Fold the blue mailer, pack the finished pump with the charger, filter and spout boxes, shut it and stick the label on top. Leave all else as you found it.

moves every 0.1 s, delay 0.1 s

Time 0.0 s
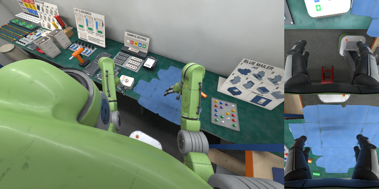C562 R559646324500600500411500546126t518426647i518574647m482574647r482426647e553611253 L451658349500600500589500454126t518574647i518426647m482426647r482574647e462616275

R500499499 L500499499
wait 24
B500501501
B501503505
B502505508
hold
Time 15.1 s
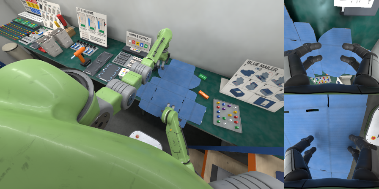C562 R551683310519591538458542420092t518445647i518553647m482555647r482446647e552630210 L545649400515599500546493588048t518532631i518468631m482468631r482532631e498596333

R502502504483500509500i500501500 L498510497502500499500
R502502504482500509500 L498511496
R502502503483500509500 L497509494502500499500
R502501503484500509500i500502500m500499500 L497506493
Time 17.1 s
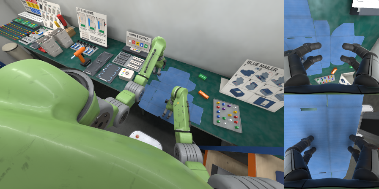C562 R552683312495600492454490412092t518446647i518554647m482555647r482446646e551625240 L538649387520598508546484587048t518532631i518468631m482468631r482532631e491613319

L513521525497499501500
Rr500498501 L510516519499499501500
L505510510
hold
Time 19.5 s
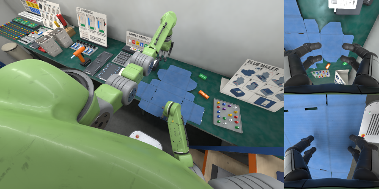C562 R550682310515595528456532416093t518446647i518555647m482555646r482446646e551629216 L546630404516599500547493588048t518532631i518468631m482468631r482532631e500584337

R499500496513500493500i500499500
R499501496512500494500
R499501497510500495500
R499501498507500496500m500498501
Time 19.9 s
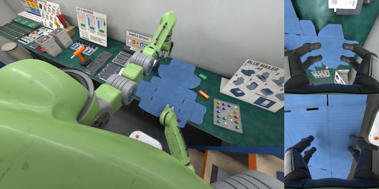C562 R550682309524586545459551424093t518446647i518555646m482555646r482446646e554630206 L546630404516599500547493588048t518532631i518468631m482468631r482532631e500584337

R499500499506499497500
Ri500499500
L499499499
hold
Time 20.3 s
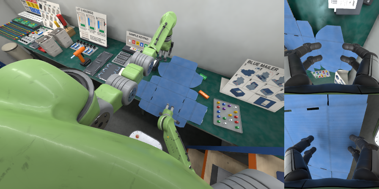C562 R550682309526581552462558428093t518446647i518554646m482555647r482446646e556630203 L546630404515599500547493588048t518532631i518468631m482468631r482532631e500584337

hold
R501503501
R502505502m500497500
R502506503
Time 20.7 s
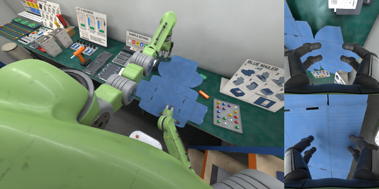C562 R550683309526581552462558428092t518446647i518554646m482555647r482446646e556630203 L546630404516599500547493588048t518532631i518468631m482468631r482532631e500584337

R501506502500501499500
R501503501i500501500
Rm500497501
hold
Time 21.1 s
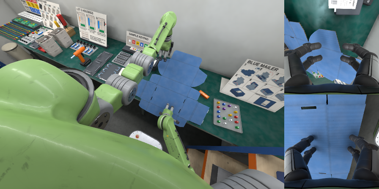C562 R550684310527581551462558428092t518446647i518554646m482555646r482445646e556631204 L546630404516599500547493588048t518532631i518468631m482468631r482532631e500584337

hold
L501510502
L502520504
L502523504500500501500
L501522502500500501500
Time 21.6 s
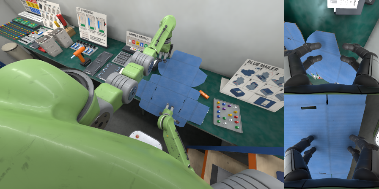C562 R550684310527581551462558428093t518446647i518555646m482555647r482445646e556631204 L547636405515599499547494588048t518532631i518468631m482468631r482532631e501584338

L497518494499500500500
L492513485499500500500
Rr500500501 L490507481
R500500501500500500500m500495501 L491501482501500500500
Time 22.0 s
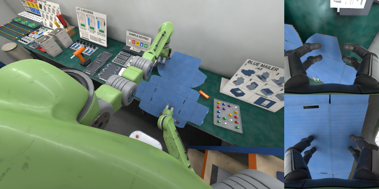C562 R550684309527582551462558428093t518446647i518555646m482557646r482446646e556631203 L545643402515599498546495588048t518532631i518468631m482468631r482535631e500589336

R501500501496500502500m500494501 L494498488r500496500
R501500502492500504500 L498503493500501500500r500492499
R502499503488501506500 L501509498500501500500r500489499
R503499503485501508500r500501499 L502513499501501500500r500487498
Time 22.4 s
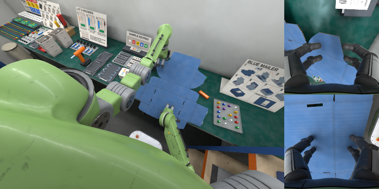C562 R551684310523587544460550423093t518446647i518555646m482555647r482445647e555631206 L543642399516599500546492589048t518532631i518468631m482468631r482540631e498596333

R503499503484500509500 L502515499r500485498
R502500503483500509500 L502517498501501500500r500485498
R502500503482500509500 L501518497r500485497
R502499503482500509500m500497500 L500519495501502500500r500486497
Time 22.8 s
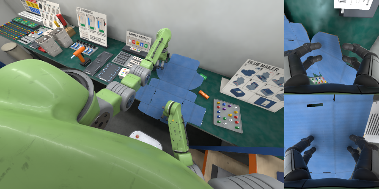C562 R551684311510597521455524414093t518446647i518555646m482553647r482445646e550630218 L544649400517599502545491589048t518532631i518468631m482468631r482536631e497598332

R502499502483500508500r500501501 L499516494r500486497
R502499502484500508500 L499512492501501500500r500488497
R501499501487500507500m500499500r500500501 L497503489502500499500
R500500500490500505500m500501500 L495496486502501499500r500494498
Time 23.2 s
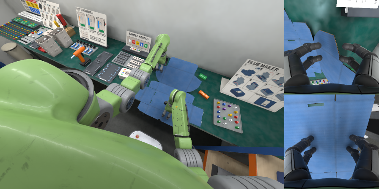C562 R551683312498600497454497411093t518446647i518555646m482551647r482447646e550626234 L543654399517598503546489588048t518532631i518468631m482468631r482528630e496603330

R500502498493500503500m500503500 L492491481502501499500
Rr500498501 L490487478503501499500r500496499
R499505497498500501500 L487485474503501499500r500497499
L485483470503500498500r500498500
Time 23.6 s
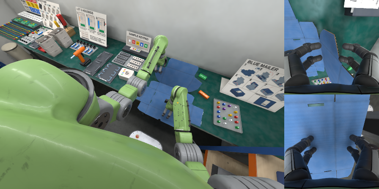C562 R551682312495600492454490412093t518445647i518555646m482553647r482446646e551624240 L540650391520598508546484587048t518532631i518468631m482468631r482527630e493610323

L484483469503500498500r500499500
Rr500498501 L484485470503501499500r500500499
L487489475502501499500r500500499
L491493483r500500499
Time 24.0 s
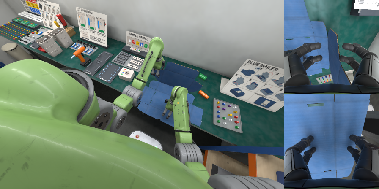C562 R551682312495600492453490412093t518445647i518555646m482554647r482446646e551624240 L533643379522596514545477586048t518532631i518468631m482468631r482529630e487618312

L501501502r500500499
L511509520497500502500r500500499
R500505499r500499501 L516515531495500503500
L518519534495500503500
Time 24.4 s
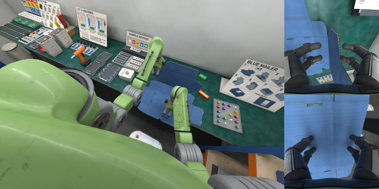C562 R552682313495600492453491412093t518446647i518555646m482554647r482446646e551624241 L535645383521597511546480587048t518532631i518468631m482468631r482532630e487617313

L518523533496500502500r500499500
Rr500497501 L517525530496500502500
Rr500496501 L514522524497500502500
L510517517499500501500
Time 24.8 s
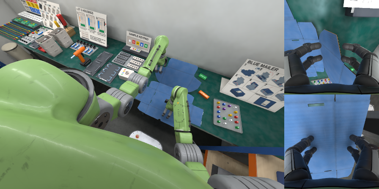C562 R552682312495600492453491412093t518446647i518555646m482554647r482447647e551624240 L542655396517598503546490588048t518532631i518468631m482468631r482533630e494607326

L505510508
Rr500495500 L502503501501501500500r500497501
hold
Rr500495500 Lr500496500
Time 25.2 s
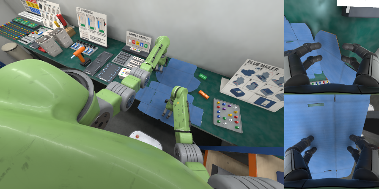C562 R551682312495600492453491412093t518446647i518555646m482554647r482447647e551624240 L544658400516599502546491588048t518532631i518468631m482468631r482533631e497602331

L501500499
Rr500495500 L503497504
L506493509
L507492512
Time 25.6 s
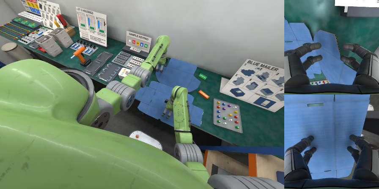C562 R551682312495600492453491412093t518446647i518555646m482554647r482446647e551624240 L545657401517599502546491588048t518532631i518468631m482468631r482531631e497600332

L507492513r500499500
L507494514r500502500
L506496513e509449516
L503497507e505461510
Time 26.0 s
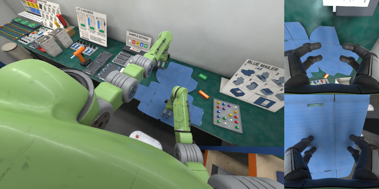C562 R551682312494600492453490412093t518446647i518555646m482554647r482446647e551624240 L548655408516599501547491588048t518532631i518468631m482468631r482530631e501588338

Rr500494500
hold
hold
R501504497500499499500 L498490496499499500500e497523493
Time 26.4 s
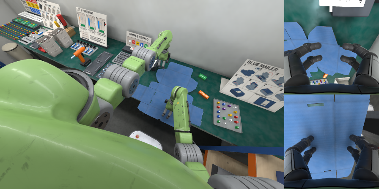C562 R551683312494600492453490412093t518446647i518555646m482554647r482446646e551624240 L548655409517599502547490588048t518532631i518468631m482468631r482532630e502578341

R502504496503498497500 L495481491e494536489
R502503496504498497500 L491475487499498501500e494530488
R502501497504498498500 L491471486499498501500e495516491
R501501497504499498500r500498500 L492476487e497508496
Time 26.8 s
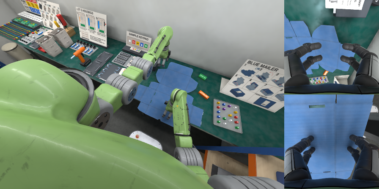C562 R552684311498600498456497410093t518446647i518555646m482554647r482442647e550626235 L546646405516599502544491589048t518532631i518468631m482468631r482532630e500590336

R500501498504500497500r500502500 L495483490498499501500e498500499
R499501499505500497500r500504500 L497491494
R499500498506500497500r500504500 L499497498499500500500
R499500497508500496500r500503500 L499499499
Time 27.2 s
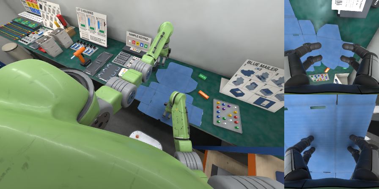C562 R552684311502600505456505410093t518446647i518555646m482555647r482443647e550627232 L544641402515599501544493590048t518532631i518468631m482468631r482532630e499593335

R499501497510500495500
R499502496511500495500
R498502496512500494500
R499501496512500494500
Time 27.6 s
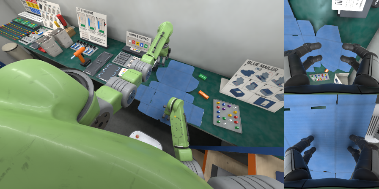C562 R552684310509598519457521412093t518446647i518555646m482555647r482445647e550629223 L544641402515599500544493590048t518532631i518468631m482468631r482532630e499593335

R499502497511500495500
R499502497509500495500
R499502498508500496500
R500502498506500497500
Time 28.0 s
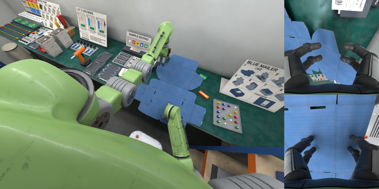C562 R552685310516593533459536416093t518446647i518555646m482555647r482445647e551630214 L544641402515599500544493590048t518532631i518468631m482468631r482532630e499593335

R500501499
Ri500499500
hold
hold
L500509498
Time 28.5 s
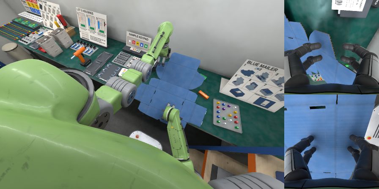C562 R552685310517592536460540418093t518446647i518555646m482555647r482445647e552631211 L544641403515599500544493590048t518532631i518468631m482468631r482532630e499593335

L499519496
L496521490
L492516485
Ri500500501 L491512482
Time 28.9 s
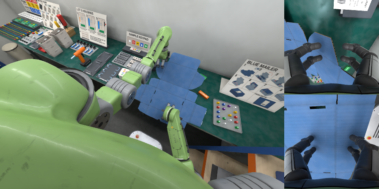C562 R552685310517592536460540418093t518446647i518555646m482555647r482445647e552631211 L544647401515599500544493590048t518532631i518468631m482468631r482532630e498597333

Rm500499500 L492509483
L495505489
hold
hold
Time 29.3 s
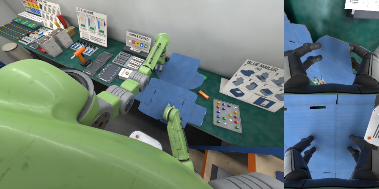C562 R552685310517592536460540418093t518446647i518554647m482554647r482445647e552631211 L541652395516599501544492590048t518532631i518468631m482468631r482532630e495606328

R500501499501500500500
Rm500501500
hold
L499499498
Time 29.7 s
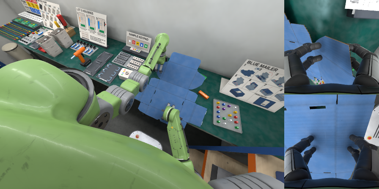C562 R552685310517592536460540418093t518446647i518555647m482554647r482445647e552631210 L541652395515599500544493590048t518532631i518468631m482468631r482532630e495606328

R500501500498500501500 L498498495503501499500
R500501501494500502500i500500499 L496497492505501498500
R501500501492500504500 L494496488504500498500
R501500502490501505500 L493495485503500498500
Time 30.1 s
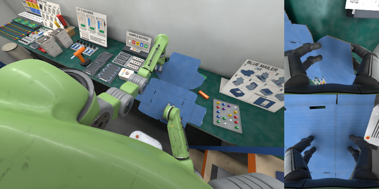C562 R552685310516593532459536416092t518446647i518554647m482555647r482445647e551631213 L540651393517598504544489589048t518532631i518468631m482468631r482532630e493610325

R501500502488500506500 L492496483502500499500
R501500502488500506500m500499500r500501500 L492498482502500499500
R501500502488500506500 L492500482502500499500
R501500502487500506500 L491502482502500499500
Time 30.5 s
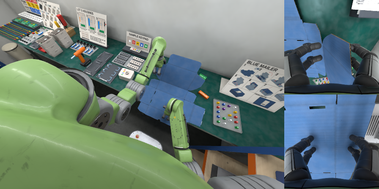C562 R552685311508598517456518412092t518446647i518554646m482555647r482445646e550629223 L537650386519598509544484588048t518532631i518468631m482468631r482533631e490617318

R501501502486500506500 L491503483
R501501501487500506500r500501501 L492503483501500499500
R501501500489500505500 L492500484r500498499
R500501500491500504500 L492497483501501499500r500497499
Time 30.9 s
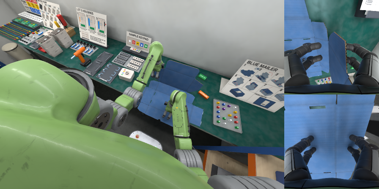C562 R552684311499600499456498410092t518446647i518554646m482555647r482446646e551626235 L533651379521597512543480588048t518532631i518468631m482468631r482534631e486622310

R500503498493500503500 L490495480502501499500
L489495477503500499500r500496499
R499505497 L490495479503500499500
Rr500499501 L492496483502500499500
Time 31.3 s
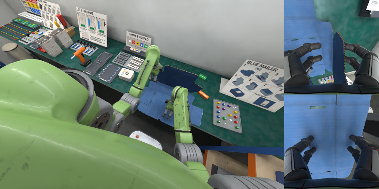C562 R553683312495599491456490411093t518446647i518554646m482555647r482446646e551625240 L529649371522596515543476587048t518532631i518468631m482468631r482534631e482626303

L495498490r500496499
hold
hold
Lr500496499
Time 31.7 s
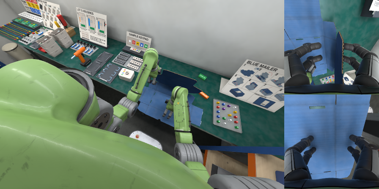C562 R553683312495600492456490411093t518445647i518554646m482555647r482445646e551625241 L527648367523596517543474587048t518532631i518468631m482468631r482533631e480628299

L501500502
L506503512499499500500
L512506524497499501500r500497499
Rr500500502 L515510530497499502500
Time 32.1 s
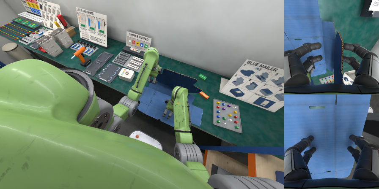C562 R553683312495600492456490411092t518446647i518554646m482555647r482445646e551625241 L528649369523596516542475587048t518532631i518468631m482468631r482531630e481627301

L515514532497498502500r500498499
L514518530
R501503497498499500500 L513520528499500500500r500499500
R507492496501498499500 L511518524499500500500
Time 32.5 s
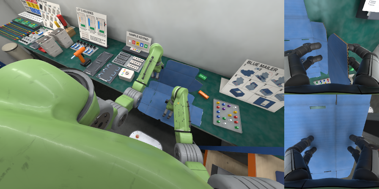C562 R553683312495600492456491411092t518446647i518554646m482555647r482447647e551625240 L534655382520597511541481589048t518532631i518468631m482468631r482530630e487622312

R517480495504498497500r500499500 L509515520
R533480494504498497500r500500499 L505508510501500500500r500500501
R547490491502499499500 L502501502
R553496491r500500499 Lr500501500
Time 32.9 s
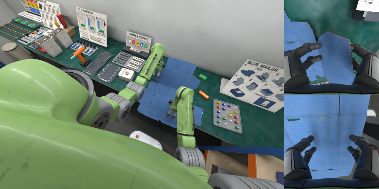C562 R561677310498600497458496409092t518446647i518554646m482555647r482445648e552623235 L538662390520598509542484589048t518532631i518468631m482468631r482530630e490618318

R554498491500500499500
R555498492501500498500 L500499499
R555498492 Lr500501500
R555498492501500498500
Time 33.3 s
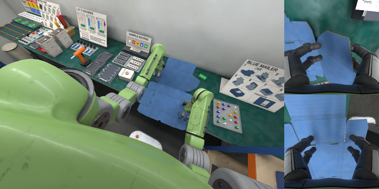C562 R584676307498600498458498409092t518446647i518554646m482555647r482446647e556622237 L538662391520598510541483589048t518532631i518468631m482468631r482531630e490618319

R553499492
R543505493501500499500
R531512495
R517516497
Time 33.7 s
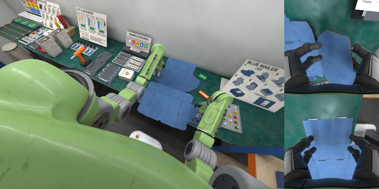C562 R606677304498600500458499409092t518446647i518554646m482555647r482446647e563621241 L538662391520598510541483589048t518532631i518468631m482468631r482532631e490618318

R505517499501500498500
R499517500
R498515499 L498498498
R499509499 L496493491499500501500
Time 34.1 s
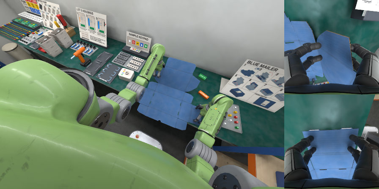C562 R611684303500600500458500409092t518446647i518554646m482555647r482445647e564623241 L538662391520598510541483589048t518532631i518468631m482468631r482532631e490618318

Ri500499501 L493488484498500501500
L492485480497500501500
Rm500498501 L491484479496500502500e497504492
L490486477496500502500e497504493
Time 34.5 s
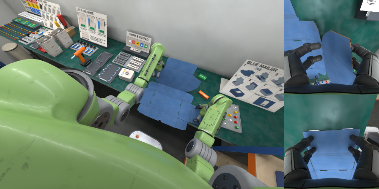C562 R612685304500600501458500409093t518446647i518555646m482556646r482446646e565624242 L536657385519598508541485590048t518532631i518468631m482468631r482533631e489619316

Rm500497501 L490488477496500502500r500498500
L491490479496500502500r500497499
Ri500498502r500498501 L492492482496500502500
Rm500496502 L496496489
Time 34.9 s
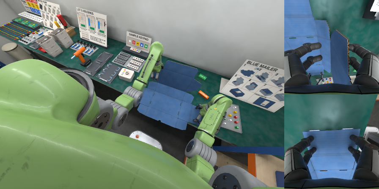C562 R612685304500600500458500409094t518446647i518555646m482556646r482446646e565624242 L532652376517599503541490591048t518532631i518468631m482468631r482534631e487621312

Lr500497499
Rm500496501
Ri500498501r500498500 L500500500
Rm500495501 Lt500498500i500502500m500503500r500498500
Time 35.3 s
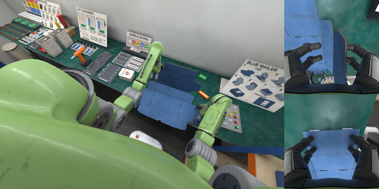C562 R612685304500600500458500409093t518446647i518555647m482556647r482446647e566624243 L530651373516599501541492591048t518532631i518468631m482468631r482533630e487620311

Lt500496500i500505500m500505500r500499501
Lm500505500
Rm500495500 Lt500502500i500505500m500505500r500499500
Rr500497500 Li500505500m500505500
